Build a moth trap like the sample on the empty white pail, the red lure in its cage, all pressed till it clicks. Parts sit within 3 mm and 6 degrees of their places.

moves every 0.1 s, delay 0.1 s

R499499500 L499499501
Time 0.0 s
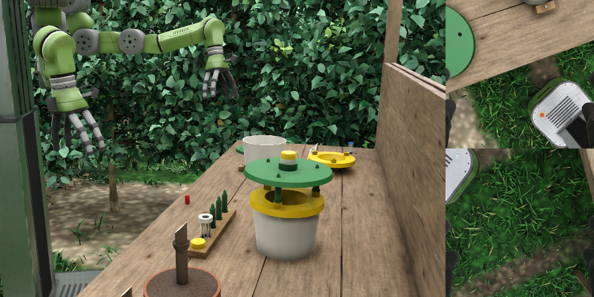C514 R407563517514599502579490439126t518426647i518574647m482574647r482426647e369522584 L496548658514596477443489419126t518574647i518426647m482426647r482574647e411500675

Lt500502499i500498499m500498499r500502499
Lt500510495i500490495m500490495r500510495
R499500501 Lt500519488i500480489m500480489r500520489
Lt500523483i500475484m500475484r500525484
Lt500518485i500480486m500480486r500520486
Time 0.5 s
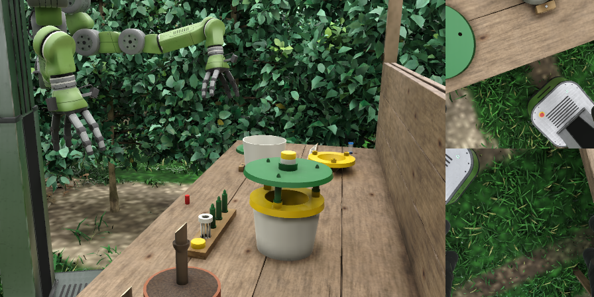C514 R407563517514599502579490439126t518426647i518574647m482574647r482426647e369522584 L496548658513597478443489419126t518587639i518413640m482413640r482587640e411500675

hold
hold
hold
hold
B503499498
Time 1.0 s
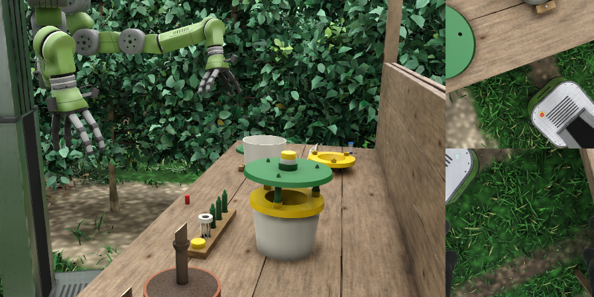C514 R407563517514599502579490439126t518426647i518574647m482574647r482426647e369522584 L496548658513597478443489419126t518601627i518398629m482398629r482602629e411500675

B510496493
B519492485
B528487478
B537483472
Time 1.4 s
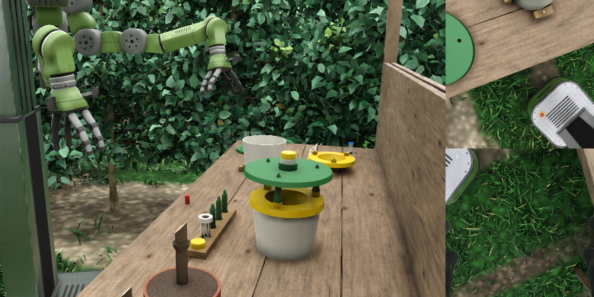C514 R408562516514599502577490437126t518426647i518574647m482574647r482426647e372522583 L500548654513596477441489420126t518601627i518398629m482398629r482602629e417500672

L504502497 B544480467
B549478463
B551477460
B553476459
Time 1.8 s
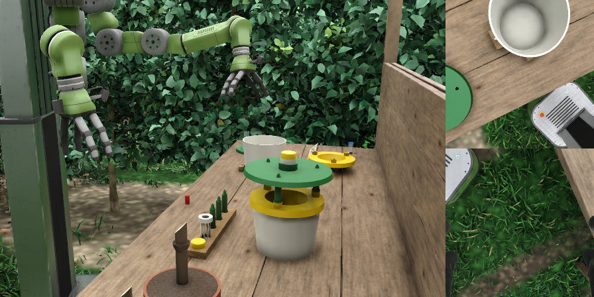C514 R417563504514599500571490430126t518426647i518574647m482574647r482426647e387522574 L522548633511596476434489426126t518601627i518398629m482398629r482602629e440500660

B552476460
B550477462
B545479465
B539482469
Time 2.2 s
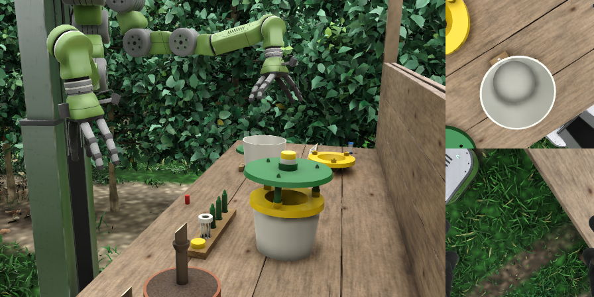C514 R426563489514599499562490422126t518426647i518574647m482574647r482426647e405522562 L546548604508597475425489434126t518601627i518398629m482398629r482602629e467500641

B533485474
B524489481
B515494489
hold
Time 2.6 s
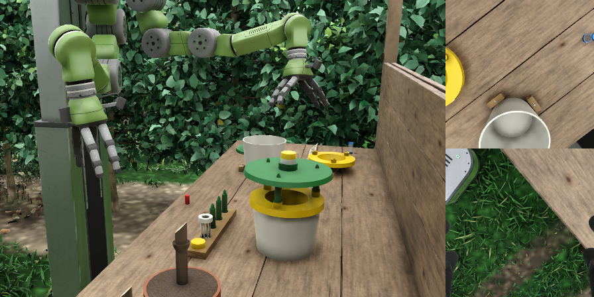C514 R431563477514599498556491418126t518426647i518574647m482574647r482426647e415522554 L559549583505597475420489440126t518601627i518398629m482398629r482602629e483500626

hold
hold
hold
hold
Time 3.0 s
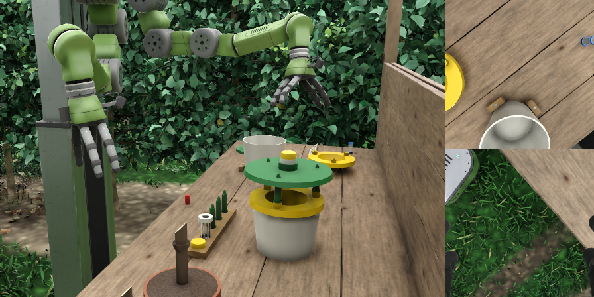C514 R430563478514599497555490417126t518426647i518574647m482574647r482426647e416522553 L559548583506596474420489441126t518601627i518398629m482398629r482602629e485500625

hold
hold
hold
hold
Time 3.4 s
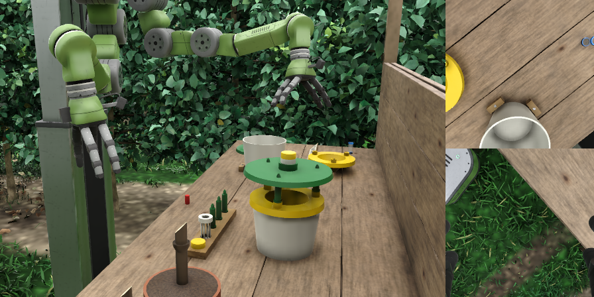C514 R431563477514599498555491417126t518426647i518574647m482574647r482426647e416522553 L560549582505597475420489441126t518601627i518398629m482398629r482602629e485500625

hold
R502495497499499500500 L501500505502499497500t500498502i500503502m500503502r500497502
R506491490498499500500 L506502508505498493500t500495504i500507506m500507506r500493506
R511486482497498500500 L510503512509496488500t500498502i500502501m500502501r500498501
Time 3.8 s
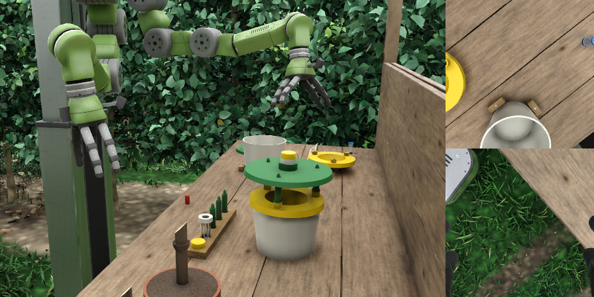C514 R431562477514599497556490418126t518426647i518574647m482574647r482426647e416522552 L560548583507597476420491440126t518601627i518398629m482398629r482602629e484500625

R514480475495497501500 L514503517511494483500t500495503i500508505m500508505r500492505
R518473467493496501500 L517502522513493478500t500501499i500498498m500498498r500502498
R521469462492496500500 L521501527513491473500
R523466459492497500500 L524499528508491470500
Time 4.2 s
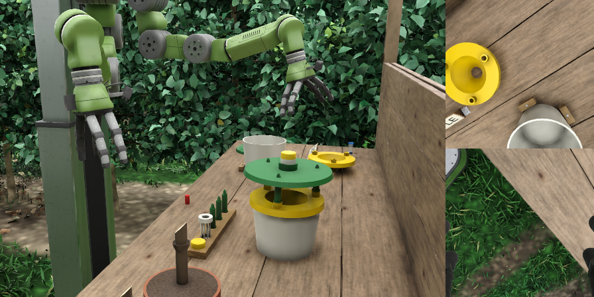C514 R438554466513599491559485421126t518426647i518574647m482574647r482426647e417520542 L567550591531595493426519435126t518596631i518405634m482405634r482595634e478506625

R525465459491497500500 L527498527503491468500
R525464458491497500500 L529498525498492467500
R525465458491497500500 L530498523493493467500
R525465459491498500500 L528496522491495467500
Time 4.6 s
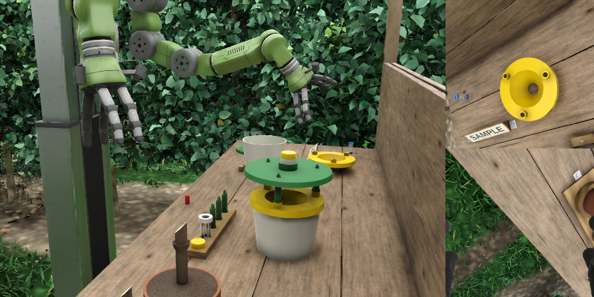C514 R448540447513597480563477426126t518426647i518574647m482574647r482426647e422515525 L580549602570572505452551429126t518598629i518401631m482401631r482599631e467518629

R523467461491498500500 L526495521490496467500
R519471466492499500500 L522495518486499469500
R515477473493499500500 L518496513481503472500
R511483481494499500500e508491486 L513502507476508481500
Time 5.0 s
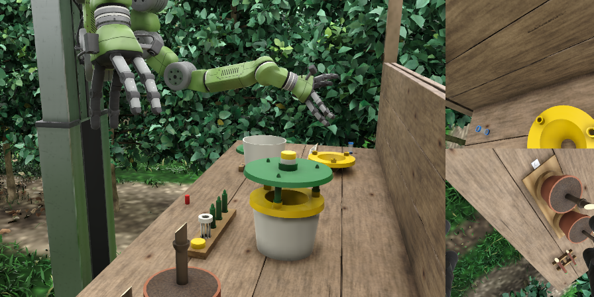C514 R459526430513595470565469431126t518426647i518574647m482574647r482426647e429508510 L592546610594534502482555418126t518598629i518401631m482401631r482599631e460529635

R506489489e505493493 L509508502474512489500e501504506
R502494495 L505510501481509496500
L502507502490505500500
R498499501 L501505502495503502500
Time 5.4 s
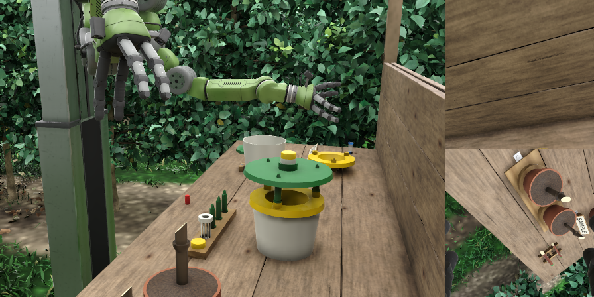C514 R463521424513593466566466433126t518426647i518574647m482574647r482426647e432505506 L597548611598513482479528406126t518598629i518401631m482401631r482599631e461530639

L500506501495503504500
L498505501495504504500
L496505501495505505500
L497507501495504505500e512475501
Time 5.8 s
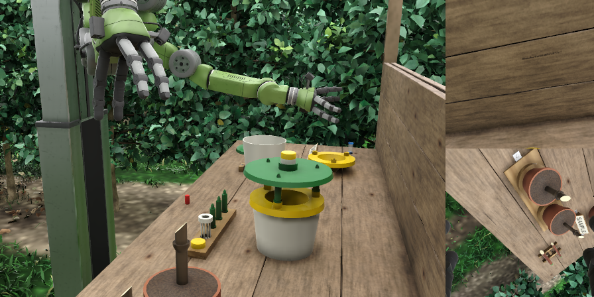C514 R463521423513593465566466433126t518426647i518574647m482574647r482426647e432505506 L597550611596515479476522405126t518598629i518401631m482401631r482599631e465514638

L499508500495503505500e506497502
L499508501495503505500e504503502
R499498501 L499508501496503506500e505500502
L498513502497503509500e506499502
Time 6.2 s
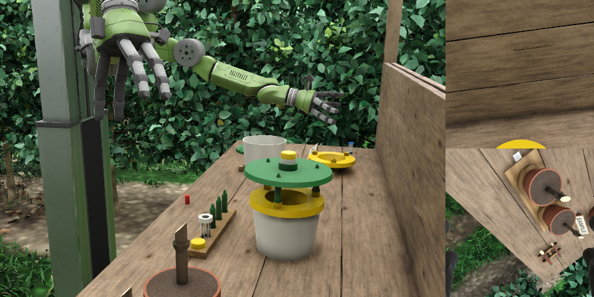C514 R463521424513593465566466433126t518426647i518574647m482574647r482426647e432506506 L597554610593521471468512406126t518598629i518401631m482401631r482599631e469508639

L498516504497502511500e507497502
L498518505497501513500e507499502
Re501500500 L498519505498501513500e507501502
L497521507499501515500e509498502
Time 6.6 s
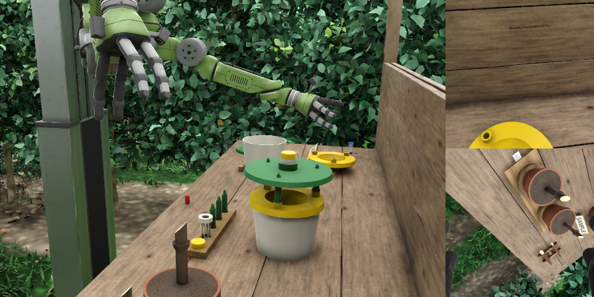C514 R463521423513593465566466433126t518426647i518574647m482574647r482426647e432505506 L596560611589532468465504407126t518598629i518401631m482401631r482599631e470508640

L495526510502499519500e513493501
L494530515504497523500e516494501
L494530517507496523500e518495500
L494528519509495521500e520495498
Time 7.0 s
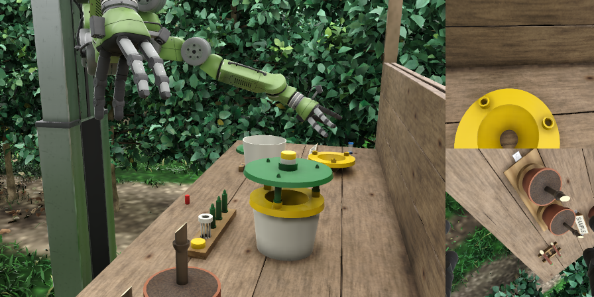C514 R463521424513593465566466433126t518426647i518574647m482574647r482426647e432505506 L594574615575559470466495406126t518598629i518401631m482401631r482599631e477507641

L494520517509495517500e518495497
L495513513507496512500e513496497
L497506507504497507500e509498498
L498501503
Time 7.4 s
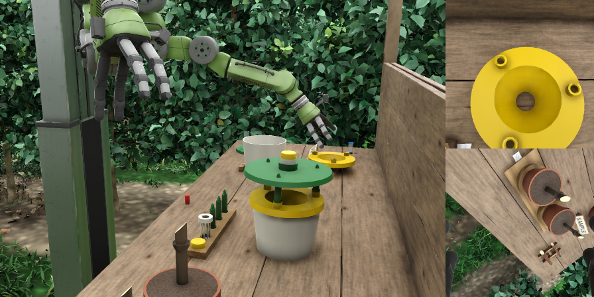C514 R463521424513593465566466433126t518426647i518574647m482574647r482426647e432505506 L592582621562576481472499404126t518598629i518401631m482401631r482599631e481506640

hold
hold
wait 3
R499498502 L499499501
hold
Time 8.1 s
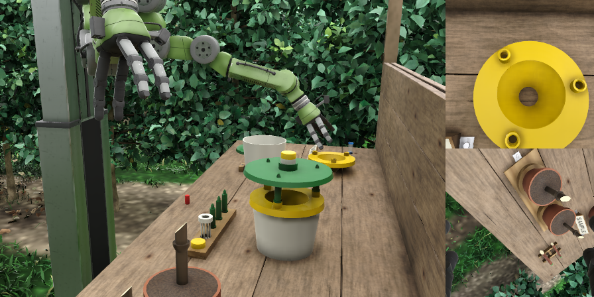C514 R463521424513593465566466433126t518426647i518574647m482574647r482426647e432505506 L591583622561578483474500404126t518598629i518401631m482401631r482599631e482506640

hold
L499500501
L500505498500501500500
R499499502 L501511495
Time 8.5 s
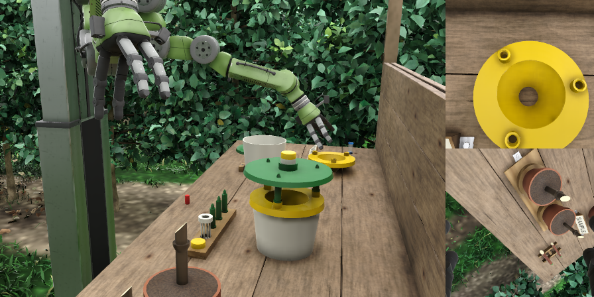C514 R463521424513593465566466433126t518426647i518574647m482574647r482426647e432505506 L591583622561578483473500404126t518598629i518401631m482401631r482599631e482506640

L503520491500502500500
L503527490
L502530493500501499500
L500529497500501499500
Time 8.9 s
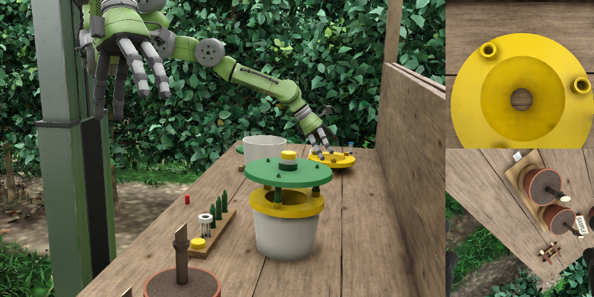C514 R463521424513593465566466433126t518426647i518574647m482574647r482426647e432505506 L593593618560578482471500404126t518598629i518401631m482401631r482599631e486508638

L499523500
L499514501
L498507501
hold
